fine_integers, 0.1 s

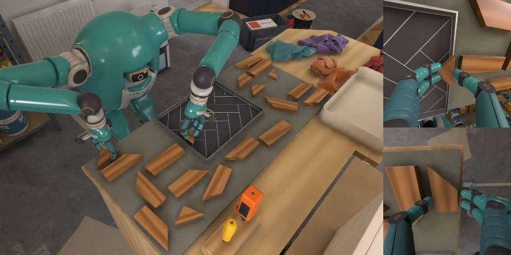R 343 -318 42, 0 0 -100, -100 -1 0, 54, tips 0 -36 146, 12 34 147, -12 34 147. L 516 -65 71, 0 -26 -97, 0 -97 26, 20, tips 0 19 145, 12 -19 146, -12 -19 146. Base. Camera 963 -525 841, -45 47 -76, 71 70 1
34272,-31798,4185,-22367,22059,11,5352,0,-3622,14564,1152,3441,14684,-1151,3440,14684,51648,-6511,7054,28804,13,6,2009,0,1854,14538,1152,-1861,14635,-1152,-1870,14626,0,0,0

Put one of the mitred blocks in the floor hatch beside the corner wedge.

34554,-31801,4885,-22366,22072,19,5382,0,-3591,14571,1152,3474,14689,-1151,3474,14689,51653,-6480,7091,28804,16,7,566,0,650,14073,1151,-890,14339,-1152,-809,14253,-1,5,0
